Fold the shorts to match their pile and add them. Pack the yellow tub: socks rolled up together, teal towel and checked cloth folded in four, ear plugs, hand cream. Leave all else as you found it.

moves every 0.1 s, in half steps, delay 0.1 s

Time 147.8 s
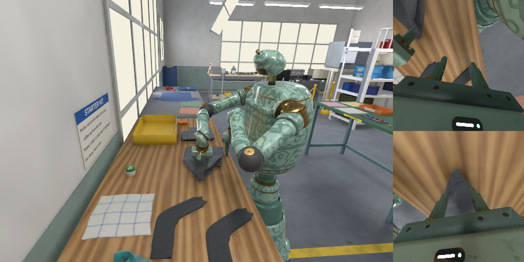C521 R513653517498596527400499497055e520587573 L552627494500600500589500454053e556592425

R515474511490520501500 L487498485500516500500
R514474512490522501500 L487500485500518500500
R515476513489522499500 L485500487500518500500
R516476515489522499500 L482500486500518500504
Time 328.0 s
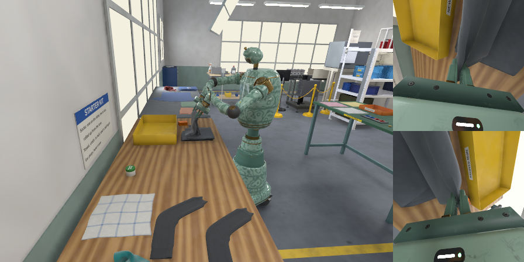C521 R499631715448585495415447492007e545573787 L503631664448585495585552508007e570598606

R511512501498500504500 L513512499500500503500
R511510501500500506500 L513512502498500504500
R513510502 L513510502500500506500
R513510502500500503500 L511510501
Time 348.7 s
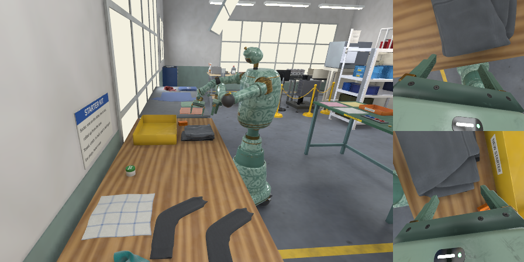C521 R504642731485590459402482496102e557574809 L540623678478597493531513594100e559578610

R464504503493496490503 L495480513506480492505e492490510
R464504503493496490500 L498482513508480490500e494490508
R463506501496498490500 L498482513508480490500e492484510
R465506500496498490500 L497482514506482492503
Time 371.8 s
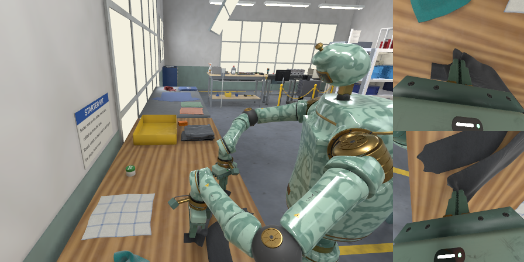C521 R538648454500600500419500441003e574578515 L504647389486599499491500600004e546588327

R533506489 L533506489
R532510487501500499500 L533510489
R530516489 L530518489
R529524490 L529524487
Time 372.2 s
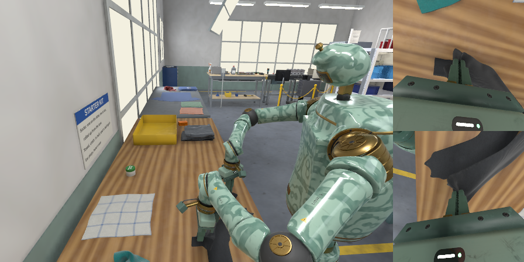C521 R545649452500600500419500441003e575579516 L510649387486599499491500600004e549588323

R529528490 L527526488
R526530490 L527528491
R524530491 L526530493
R524530491 L524530491
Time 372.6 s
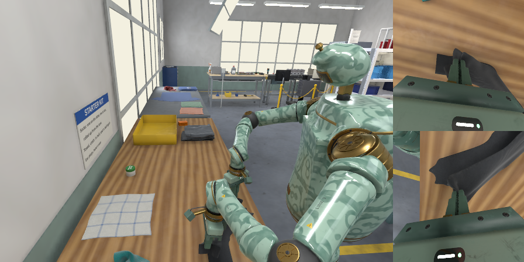C521 R551655449500600501419501441003e576583515 L516655385487599499491500600004e552590320

R523530493 L522530491
R520528492 L520528492
R519528494 L520528492
R516528494 L519528494
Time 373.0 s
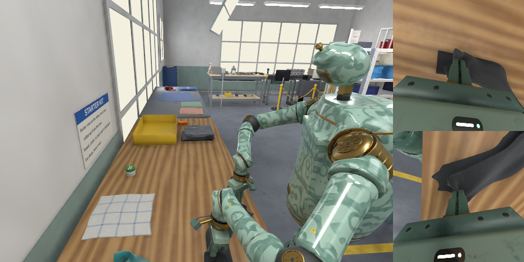C521 R556662448500600501419501441003e577587514 L521661383487599498491500600004e555592318

R516528494 L517528495
R517528495 L516526496
R514528495 L514526495
R513526496 L513526496
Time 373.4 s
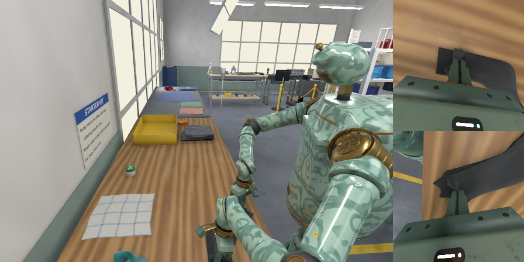C521 R559668446500600501419501441003e579592513 L525668382487599498491500600004e557594317

R510526496 L510526496
R509526498 L510524496
L506516497
R503504500
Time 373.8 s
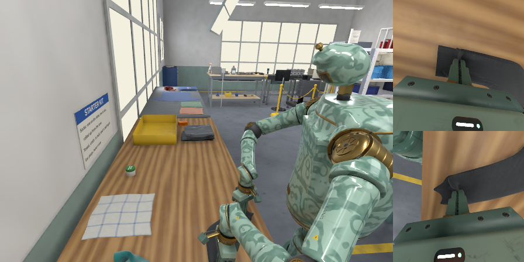C521 R561674446500600501419501441003e580595511 L527673381487599498491500600004e559597317

hold
hold
R503500500500500500515 L502498496501502501515
R506500503500500500511 L502500493501502501511
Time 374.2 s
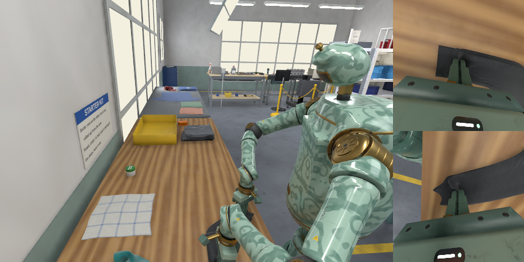C521 R562675446500600500419500441003e581596511 L527674381486599499491500600005e559597317

R507498505 L502500493
R507498505499500501509 L500500494500500500504
R507500505 L500498494
R507500505500500500515 L502498493500500500507
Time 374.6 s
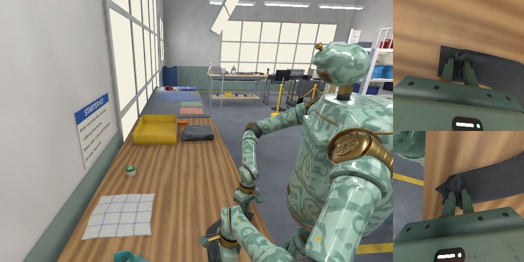C521 R563675446500600500419500441024e581596513 L527674379486599499492500600023e560596316

R506498503 L502500493
R506498503500500500507 L502500493500500500506
R506500503 L502500493
R506500503
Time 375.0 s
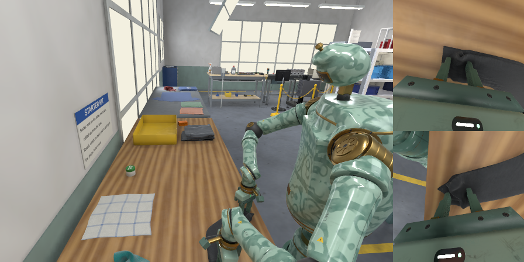C521 R564675447500600500419500441038e582596514 L527674378486599499492500600036e561596315

L500498497
R501500501
hold
hold
R504486504500500500506 L501490499500498500504
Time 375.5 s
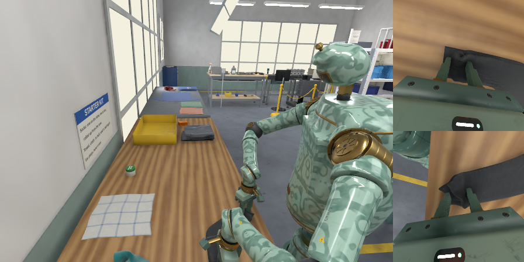C521 R565675448500600500419500441038e582596514 L527674377486599499492500600036e561595314

R505476506500500500508 L501478499
R505474506 L501470499
R507478505 L501468499
R507480505 L503466500
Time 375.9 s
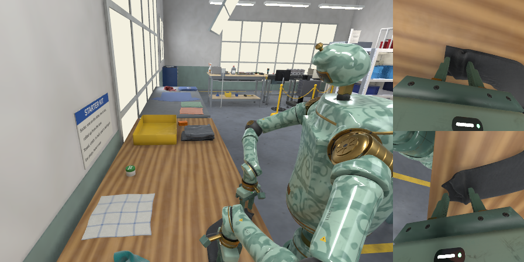C521 R565671449500600500419500441046e582594516 L528670377486599499491500600040e561593313

R507482505501500499503 L506466500
R506484503 L507464499
R506488503 L508464500499500499500
R504492502 L507468502
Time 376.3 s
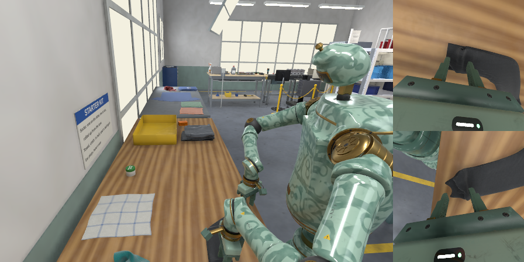C521 R567667450500600500419500441049e581591517 L529663377486599499491500600040e561590311

R503494500 L507472502
L506482500
R500500500499500499505
hold
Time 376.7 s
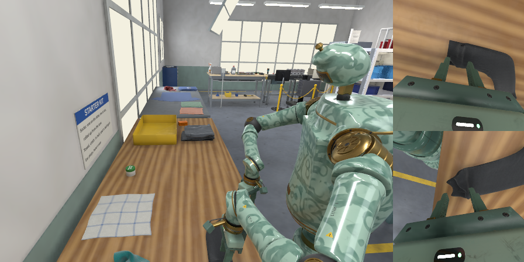C521 R567666450500600500419500441049e581590518 L530657377486599499491500600040e560588311

R501500501500500500497
hold
hold
hold
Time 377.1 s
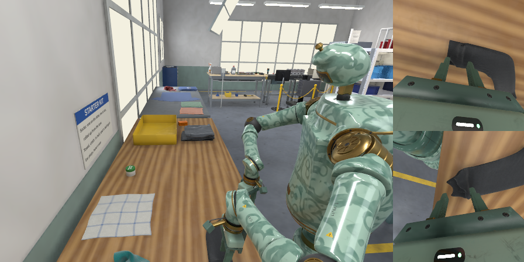C521 R567666450501600500419500441051e581591518 L530657377486599499491500600040e560588311

R501502499498500504500 L504488499
R503506500495500507500 L507476499
R504508502494500508503 L509472498
R504508502494500508497 L509472498
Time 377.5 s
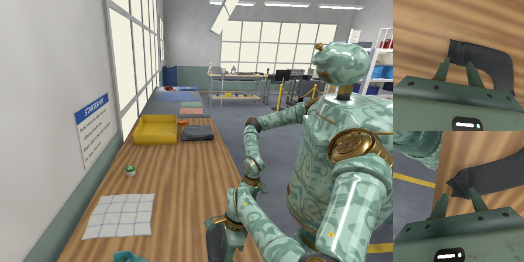C521 R568667450497600498419497441052e582591519 L531654377486599499491500600040e560586310

R503508500494500508500 L509470498
R503510500494500508500 L511468498
R501510499494500508500 L513466496
R501512499495500507500 L511466498
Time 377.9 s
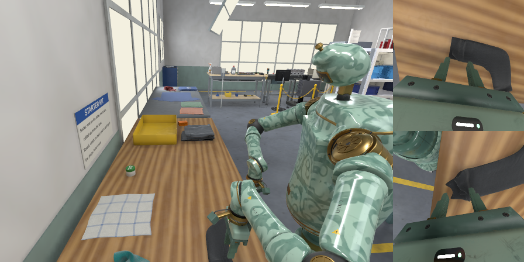C521 R568669450491599494420489441048e586594522 L533647376486599499491500600040e560583308

R500512500 L511468498
R499512501 L511468498
R500512500 L510470496
R501512499 L513472496
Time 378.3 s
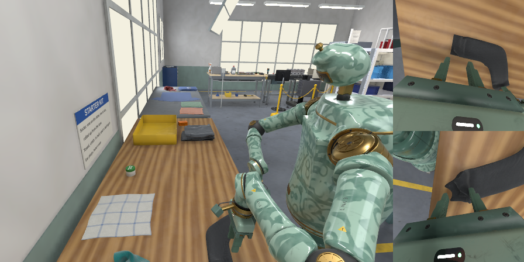C521 R568672450489599492420487441048e588596522 L535640376486599499491500600040e560580307

R501512499 L513474496
R500512500 L509476498
L504486499
L503494500
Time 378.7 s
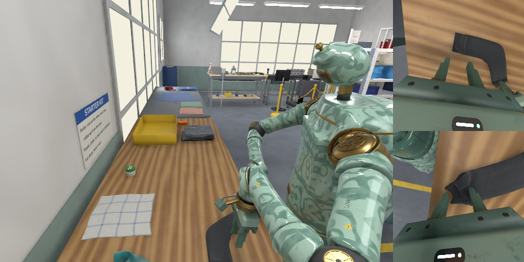C521 R568675450489599492420487441048e588598522 L537635375486599499491500600040e561577305

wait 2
R501500501
R501504501
R501508499
R501508499
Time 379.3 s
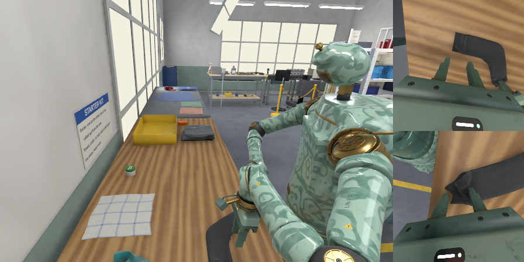C521 R568675450489599492420486441048e588598522 L538634375486599499491500600040e561576305

R500508500
R500508500
R500508500
R500506500499500501500
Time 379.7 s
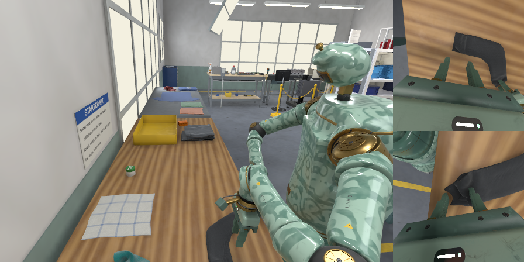C521 R568676450489599492420487441048e589599521 L538634375486599499491500600040e561576305

hold
R500504500
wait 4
R500504500499500501494
R499504499
R494504497498500504490
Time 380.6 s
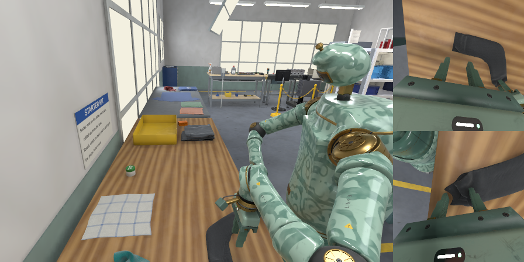C521 R568676450489599492420487441042e589599522 L538634375486599499491500600040e561576305

R493504495
R493504495497500503494
R492502494
R493502495497500503495
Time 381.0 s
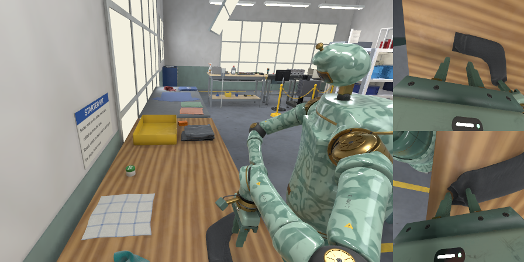C521 R567676449488599491420485441033e589599521 L538634375486599499491500600040e561576305

R493502495497500506500
R495502494498500504494
R493502493497500503500
R493502495497500503495
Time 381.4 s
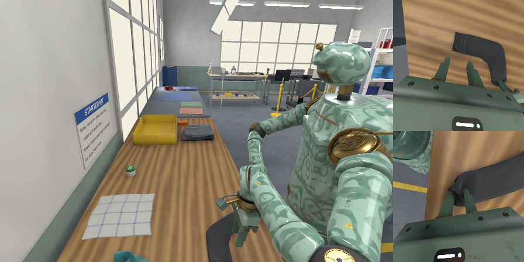C521 R566676449486599490421483441023e589599521 L538634375486599499491500600040e561576305

R494502497497500503500
R496502496497500503495
R493502495
R495502494498500504495
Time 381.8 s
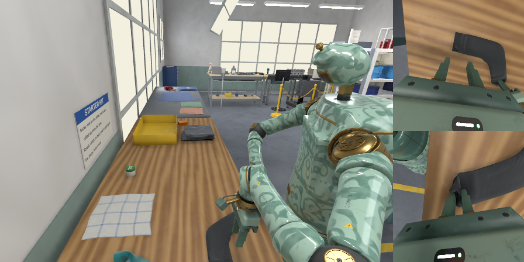C521 R565677448485598489421481442015e589600521 L538634375486599499491500600040e561576305

R492502494
R496502496497500503497
hold
R500500500499500501500
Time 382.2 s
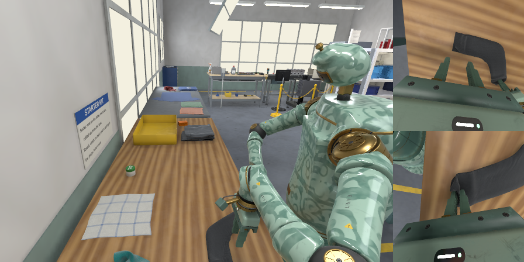C521 R564677447483598488421479442007e589600521 L538634375486599499491500600040e561576305

R500502500499500501500
R500502500499500501500
R500504500
hold
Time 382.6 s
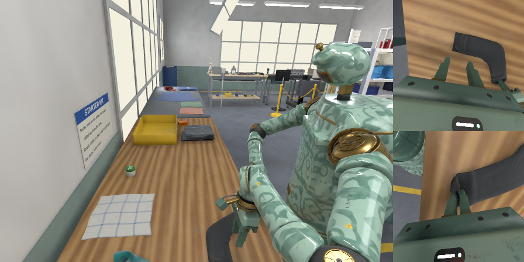C521 R564677447482597487421478442008e590600521 L538634375486599499491500600040e561576305

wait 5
R499490499
R497478497
R496472496
R494470497
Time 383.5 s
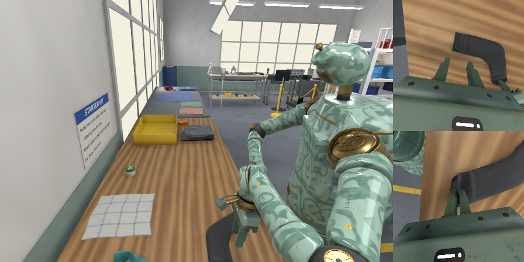C521 R564675447482597487422478442007e589599521 L538634375486599499491500600040e561576305

R493470495500496500500
R492470494500492500500
R489470494500490500500
R488470492501490499500
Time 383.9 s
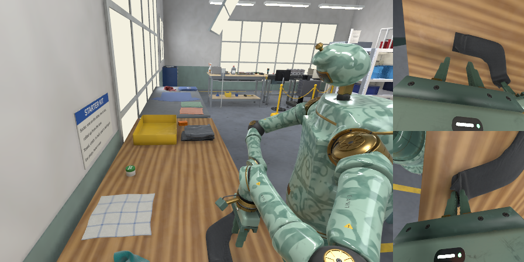C521 R562668446482597486423478440007e587596522 L538634375486599499491500600040e561576305

R486470491501490499500
R483470491501488499500
R483472491501486499500
R483472491501482499500
